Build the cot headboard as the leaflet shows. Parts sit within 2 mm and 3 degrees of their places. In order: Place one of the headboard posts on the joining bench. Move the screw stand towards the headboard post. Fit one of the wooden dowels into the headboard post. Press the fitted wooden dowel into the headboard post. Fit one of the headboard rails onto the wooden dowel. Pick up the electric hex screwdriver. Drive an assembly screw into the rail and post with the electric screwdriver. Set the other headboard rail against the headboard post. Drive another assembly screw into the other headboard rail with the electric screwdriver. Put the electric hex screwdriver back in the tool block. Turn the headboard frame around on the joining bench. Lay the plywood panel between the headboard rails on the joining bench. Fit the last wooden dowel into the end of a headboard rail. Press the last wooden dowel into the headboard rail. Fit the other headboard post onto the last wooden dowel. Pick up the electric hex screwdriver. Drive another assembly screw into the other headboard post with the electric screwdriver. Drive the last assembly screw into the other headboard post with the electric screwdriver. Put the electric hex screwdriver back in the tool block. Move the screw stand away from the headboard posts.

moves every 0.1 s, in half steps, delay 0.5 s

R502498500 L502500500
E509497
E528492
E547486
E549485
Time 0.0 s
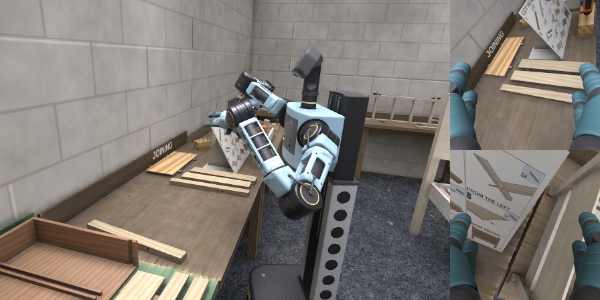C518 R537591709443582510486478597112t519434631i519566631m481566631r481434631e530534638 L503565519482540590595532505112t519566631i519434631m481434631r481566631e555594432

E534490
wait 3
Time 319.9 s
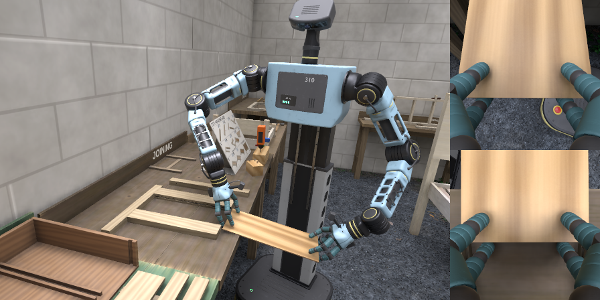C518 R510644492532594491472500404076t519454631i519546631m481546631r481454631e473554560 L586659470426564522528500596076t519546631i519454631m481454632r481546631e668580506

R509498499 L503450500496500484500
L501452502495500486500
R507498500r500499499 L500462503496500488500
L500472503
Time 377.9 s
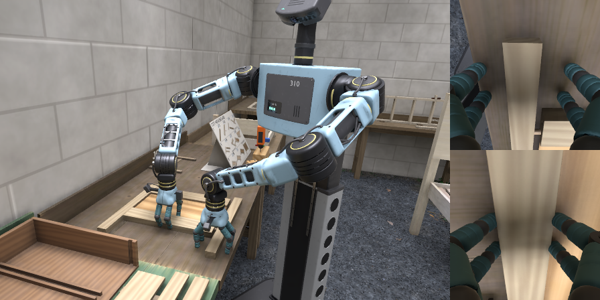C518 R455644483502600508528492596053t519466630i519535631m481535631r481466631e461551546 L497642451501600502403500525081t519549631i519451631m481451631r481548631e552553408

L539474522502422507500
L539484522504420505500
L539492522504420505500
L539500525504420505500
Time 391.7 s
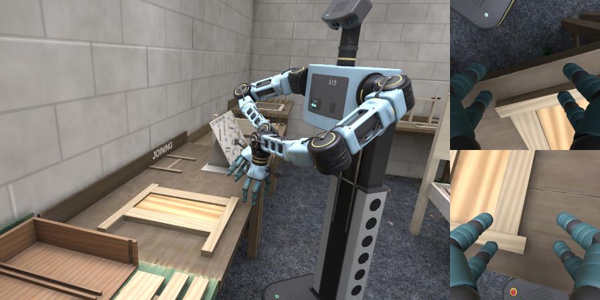C518 R518619538440580493509515598067t519458631i519541631m481542631r481459631e528546607 L537627504497600502441500419081t519548631i519451631m481452631r481548632e571560433

B479504479
B489502490
B497499493
B499493486
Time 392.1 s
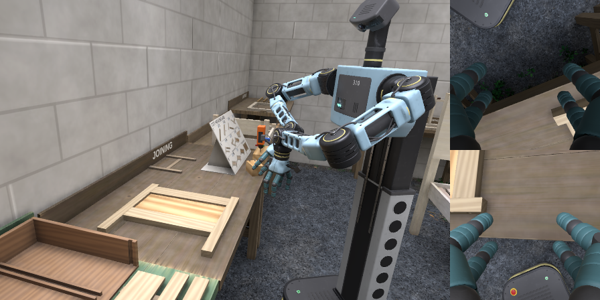C518 R546619556439579503525515596067t519458631i519542631m481542631r481459631e568546623 L559627519497600503429500429081t519548631i519451631m481452631r481548632e582560444

B497486472
B495480458
B493474446
B492470437
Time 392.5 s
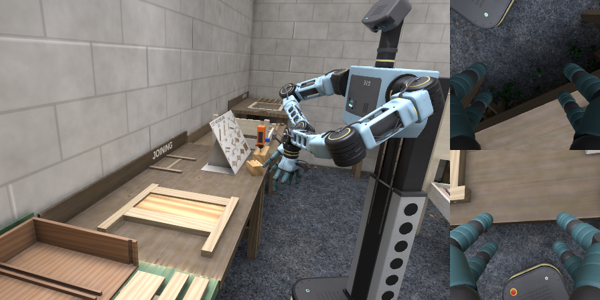C518 R556619561440579506530515594067t519458631i519542631m481542631r481459631e586546627 L567627523497600503425500434081t519548631i519451631m481452631r481548632e586560448

B491467431
B491466428
B490466428
R504498497 B491467431
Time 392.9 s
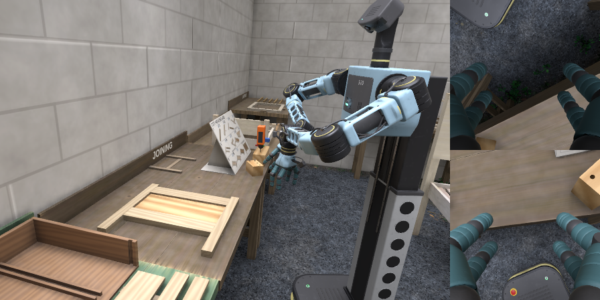C518 R562619581441580514542515590067t519458631i519542631m481542631r481459631e601546644 L569627542498600503418500443081t519548631i519451631m481452631r481548632e579560466

B492470437
B493474445
B494479456
B496485468
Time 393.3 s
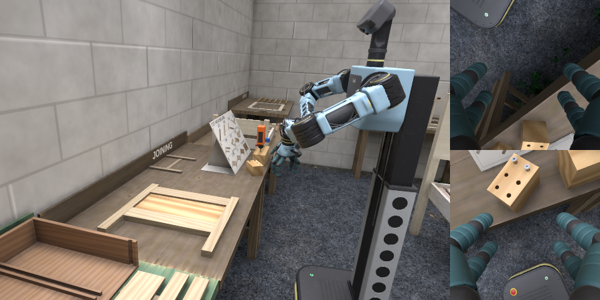C518 R577619611445580525558515580067t519458631i519542631m481542631r481459631e623546662 L576627572499600503408500460081t519548631i519451631m481452631r481548632e573560490

B498492482
hold
hold
hold
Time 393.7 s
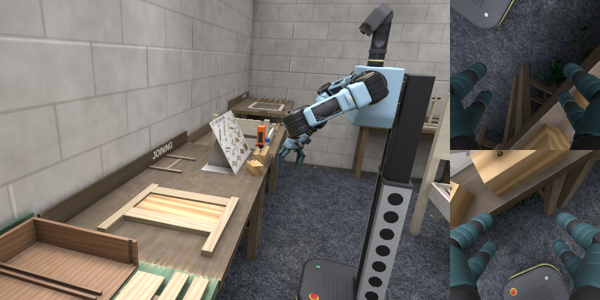C518 R598619637450580534571515568067t519458631i519542631m481542631r481459631e653546679 L590627599499600503403500477081t519548631i519451631m481452631r481548632e571560520

hold
hold
hold
hold
